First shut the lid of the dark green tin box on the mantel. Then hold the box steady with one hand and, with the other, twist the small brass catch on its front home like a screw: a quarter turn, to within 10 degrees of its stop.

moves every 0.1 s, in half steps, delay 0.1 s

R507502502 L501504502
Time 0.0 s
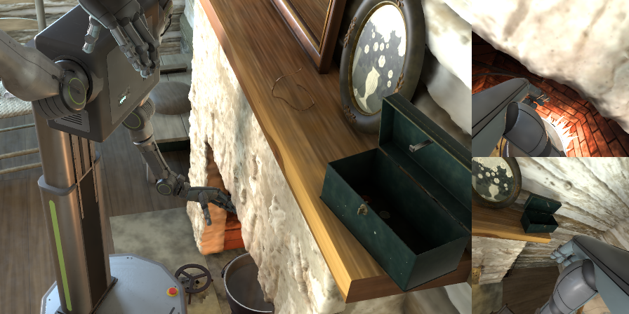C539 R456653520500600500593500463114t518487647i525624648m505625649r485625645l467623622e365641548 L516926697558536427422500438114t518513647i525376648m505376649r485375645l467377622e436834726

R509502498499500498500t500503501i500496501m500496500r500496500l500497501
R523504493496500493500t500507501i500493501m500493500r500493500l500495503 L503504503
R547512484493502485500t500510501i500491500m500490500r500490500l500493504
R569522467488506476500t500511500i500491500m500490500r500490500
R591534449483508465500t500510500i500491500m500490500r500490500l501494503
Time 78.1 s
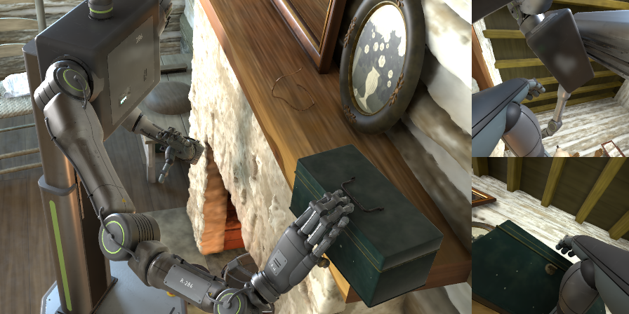C539 R564719478588501548500400500114t518464634i525646633m505646634r485647630l465643606e462759504 L460837665464500407500600500114t518536634i525354633m505353634r485353630l465357606e415828730

R481496487500504500500
R473480486500512500500
R471462491500520500500
R479448500500526500500
R495444510500528500500
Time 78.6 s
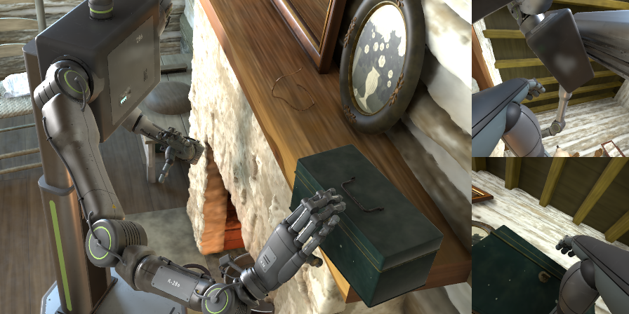C539 R558713475592501539501400500114t518464634i525646633m505646634r485647630l465643606e452763500 L459837665464500407501600500114t518536634i525354633m505353634r485353630l465357606e415828730

R517452520500524500500
R533468524500518500500
R543484523
R545494522
R542498519
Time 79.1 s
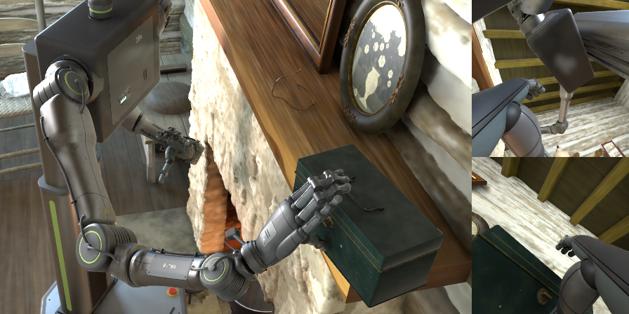C539 R563706479596501528501400500114t518464633i525646633m505646634r485647630l465643606e451765501 L460837665464500407500600500114t518536634i525354633m505353634r485353630l465357606e415828730

R542502519
R541502520
R541502520
R542502522t501501501
R542504519
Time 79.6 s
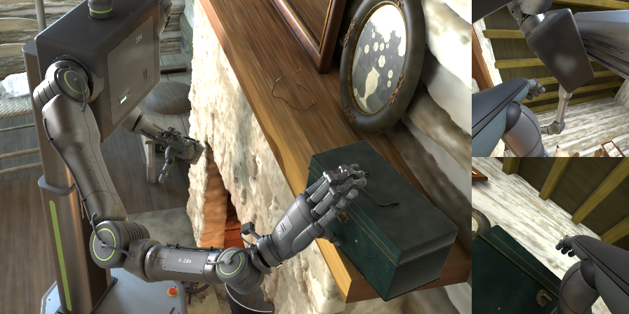C539 R571706483596501528501400500114t518464633i525646633m505646634r485647630l465643606e458764504 L460837665464500407500600500114t518536634i525354633m505353634r485353630l465357606e415828730

R542502519t501502502
R541502520
R541502520
R535502517t500501500
R530502514
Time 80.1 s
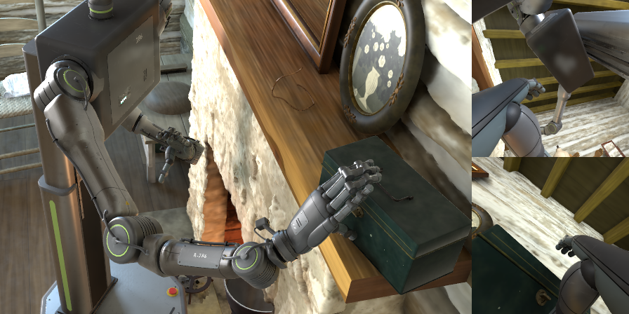C539 R578706486596501528501400500114t518464634i525646633m505646634r485647630l465643606e465763508 L460837665464500407500600500114t518536634i525354633m505353634r485353630l465357606e415828730

R521502509
Rt500501500
Rt500500499
hold
hold
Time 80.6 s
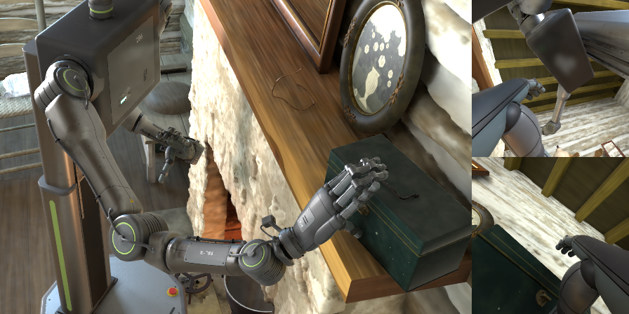C539 R580706488596501528501400500114t518464632i525646633m505646634r485647630l465643606e466763509 L460837665464500407500600500114t518536634i525354633m505353634r485353630l465357606e415828730

Rt500500501
R506504500
R507504499t500499501
Rt500501501
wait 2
R496502498t500499498i500503497m500504497r500503497l499503497
R482500494t500494492i500507493m500507493r500507494l498505494
